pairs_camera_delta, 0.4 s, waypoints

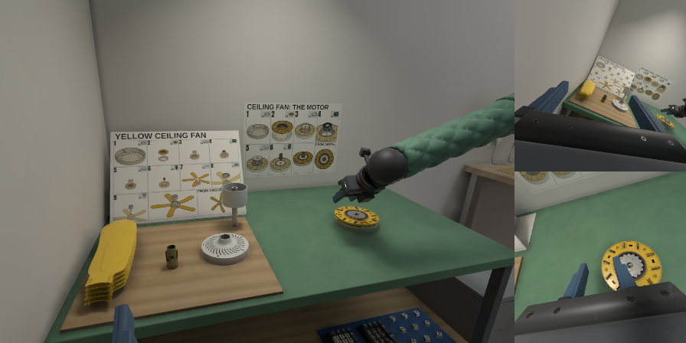R 265 80 856, -22 44 87, 96 -6 28, 45. L -166 142 216, -37 -35 86, 92 -27 28, 110. Base. Camera 416, 3 -96 -29

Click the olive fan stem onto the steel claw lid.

R: position x=-132 y=-1 z=-72 rotation rx=+1.4 ry=-14.5 rz=-4.2 grip=-5 | L: position x=+0 y=+0 z=+0 rotation rx=-0.1 ry=+0.0 rz=+0.1 | base forward=+0 left=+0 turn_left=+0.0
